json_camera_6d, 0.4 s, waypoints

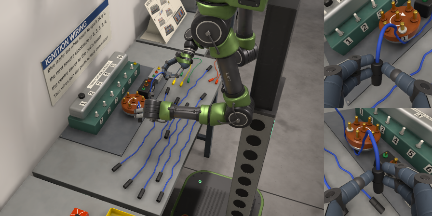R 21 -172 2064, -78 61 16, -50 -75 43, 11, tips 0 -14 145, 12 14 146, -12 13 146. L -95 28 1846, -53 10 84, 85 -1 53, 10, tips 0 13 144, 12 -14 146, -12 -14 146. Base. Camera 1420, 0 -73 -68
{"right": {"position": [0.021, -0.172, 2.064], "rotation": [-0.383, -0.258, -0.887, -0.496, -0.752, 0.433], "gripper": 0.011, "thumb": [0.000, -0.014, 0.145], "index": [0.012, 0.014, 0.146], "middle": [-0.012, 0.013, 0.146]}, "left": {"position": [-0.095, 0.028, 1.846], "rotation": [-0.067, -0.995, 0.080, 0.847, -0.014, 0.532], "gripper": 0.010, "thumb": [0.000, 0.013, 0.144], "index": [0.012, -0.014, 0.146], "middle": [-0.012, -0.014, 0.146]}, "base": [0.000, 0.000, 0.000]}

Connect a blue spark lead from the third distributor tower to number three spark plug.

{"right": {"position": [0.009, -0.174, 2.051], "rotation": [-0.230, -0.537, -0.812, -0.355, -0.731, 0.583], "gripper": 0.000, "thumb": [0.000, 0.004, 0.137], "index": [0.012, -0.003, 0.139], "middle": [-0.012, -0.005, 0.138]}, "left": {"position": [-0.072, -0.005, 1.861], "rotation": [-0.127, -0.962, -0.240, 0.764, -0.249, 0.595], "gripper": 0.000, "thumb": [0.000, -0.008, 0.134], "index": [0.012, 0.006, 0.136], "middle": [-0.012, 0.006, 0.136]}, "base": [0.000, 0.000, 0.000]}
